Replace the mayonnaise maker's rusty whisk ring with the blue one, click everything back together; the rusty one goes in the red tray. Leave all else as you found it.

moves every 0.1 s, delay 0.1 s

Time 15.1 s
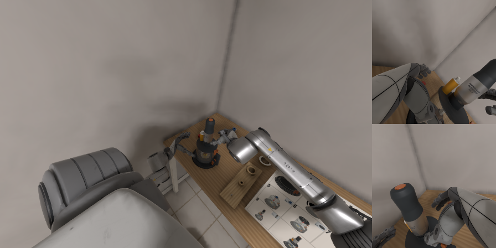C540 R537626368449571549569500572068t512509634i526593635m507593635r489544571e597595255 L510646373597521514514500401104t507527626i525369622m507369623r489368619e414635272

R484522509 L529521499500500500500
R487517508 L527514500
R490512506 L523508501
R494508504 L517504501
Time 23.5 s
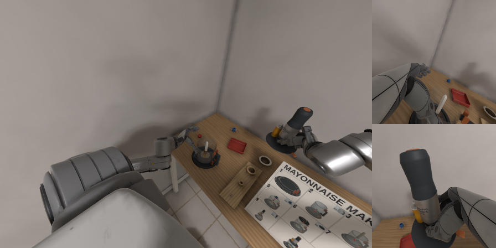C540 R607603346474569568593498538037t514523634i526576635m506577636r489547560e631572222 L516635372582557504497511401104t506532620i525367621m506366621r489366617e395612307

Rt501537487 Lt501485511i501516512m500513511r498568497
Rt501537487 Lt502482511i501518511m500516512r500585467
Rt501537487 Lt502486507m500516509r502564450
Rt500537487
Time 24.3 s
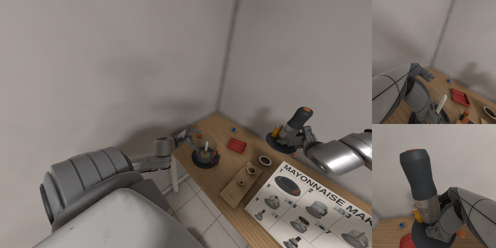C540 R607603346474569568593498538037t514523634i526576635m506577636r489547560e631572222 L516634373582557504497511401104t509509633i526388635m506388635r489457572e395612307

Rt500537487 L503496499502503507500t502489501i500510501m500509501
Rt500537487 L505496499502504509500t502489500i500510500m500511500
Rt500537487 L506496499502504510500t502490500i500510500m500511500
Rt500537487 L506496499503504511500t502490500i500510500m500511500
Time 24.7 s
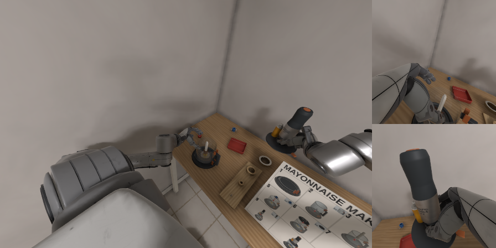C540 R607603346474569568593498538037t514523634i526576635m506577636r489547560e631572222 L518634373575566502491513401079t511495634i526401636m506400636r489457571e394605317

Rt500537487 L507495499503505512500t502490500i500510500m500511500
Rt500537487 L507495499503505513500t502489500i500510499m500511499e509469539
Rt500537487 L507495499503505514500t502489500i500510499m500511499e512469539
Rt500537487 L507494500503505514500t502490500i500510500m501511500e515473535
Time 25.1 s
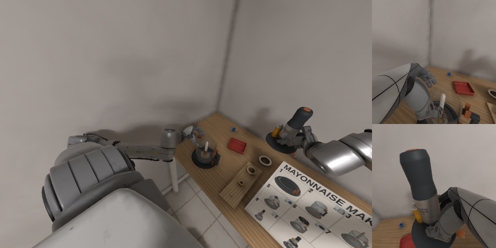C540 R607603346474569568593498538037t514523634i526576635m506577636r489547560e631572222 L520633373561579500481515403053t513483634i526414635m506414635r489457571e397594331

Rt500537487 L507495499503506514500t501491500i500511500m501511500
Rt500537487 L507495499503506514500t501492500i500511500m500510500
Rt499537487 L508495499503505514500t500498500i500502500m500502500
Rt499537487 L508495499503505514500t501486497i499507499m499507498r500499497
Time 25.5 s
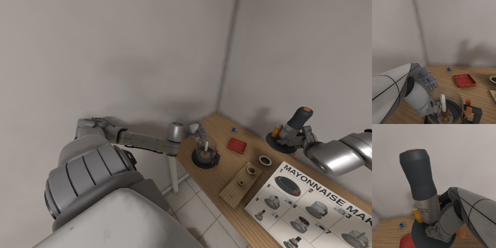C540 R607603346474569568593498538037t514523634i526576635m506577636r489547560e631572222 L522632373546589500472515405032t515474634i526425635m507425635r489457571e402586340

Rt499537487 L507495499503505514500t500501500i500501500m500502500r501500500
Rt499537487 L507495499503505514500t500499500i500503500
Rt499537487 L508495498503505514500t500495499i500504499m500503499r500500501
Rt499537487 L508495498503505513500t500502501i500500501m500500501
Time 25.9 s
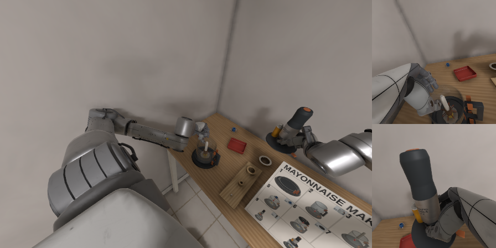C540 R607603346474569568593498538037t514523634i526575635m506577636r489547560e631572222 L525631374528596501462512408027t515471634i525428635m507428635r490457571e411581349

Rt499537487 L507496498503505512500t500498500i500501500m500501500
Rt499537487 L506497499503504511500t499504501i500498501m500498501
Rt499537487m501481492 L506497499502504510500r500500501
Rt499537487 L505497498502503508500
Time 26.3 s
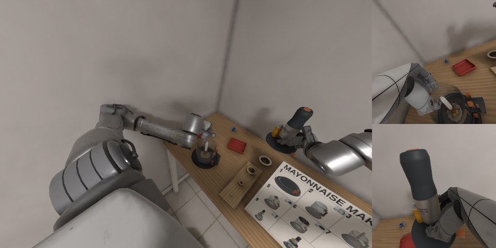C540 R607603346474569568593498538037t514523634i526575635m506577635r489547560e631572222 L527631374509600504454508412026t515470634i525428635m507428635r489456571e421579356

Rt499537487 L504497498502502506500
Rt499537487m500481493
Rt499537487 L500498498500501501500
Rt499537487
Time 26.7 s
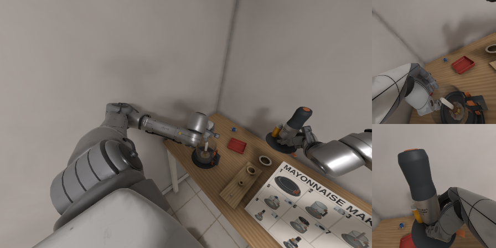C540 R607603346474569568593498538038t514523634i526575635m508577635r489547560e631572222 L528630374504600506452507413026t515471634i525428636m507428635r489456572e424580358

Rt499537487
Rt499537487
Rt499537487
Rt499537487 L500500499
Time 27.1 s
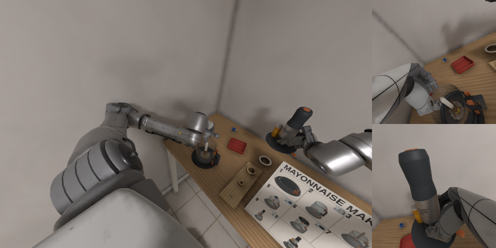C540 R607603346474569568593498538038t514523634i526575635m508577635r489547560e631572222 L528630374503600506451507413026t515471634i525428636m507428635r489456572e424579358

Rt499537487 L500510498
Rt499537487 L500521497e504512497
Rt499537487 L499529497e504516495
Rt499537487 L499532498501500500500e504520493
